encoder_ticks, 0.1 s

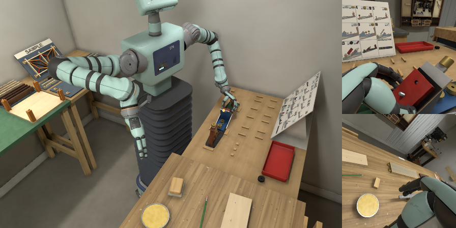R joints 30 114 -28 118 -122 73 -136, 397 -465 420, 0 0 -100, 87 -50 0, 81, tips 13 -10 103, 18 89 104, 3 90 105. L joints -17 67 -38 110 104 11 -4, 278 296 68, 21 -68 -70, -96 -28 -1, 43, tips 13 -11 105, 20 -66 105, 5 -66 105. Torso joints 432. Base. Camera 935 -827 1081, -56 54 -63, 72 70 -5
2390,3341,1731,3388,663,2880,496,81,13,-10,103,18,89,104,3,90,105,1849,2813,1611,3297,3232,2168,2006,43,13,-11,105,20,-66,105,5,-66,105,432,0,0,2048

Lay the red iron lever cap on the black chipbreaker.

2389,3340,1731,3387,664,2880,495,81,13,-10,103,18,89,104,3,90,105,1856,2812,1602,3295,3238,2171,1999,28,14,-16,105,20,-64,105,5,-64,105,432,0,0,2048
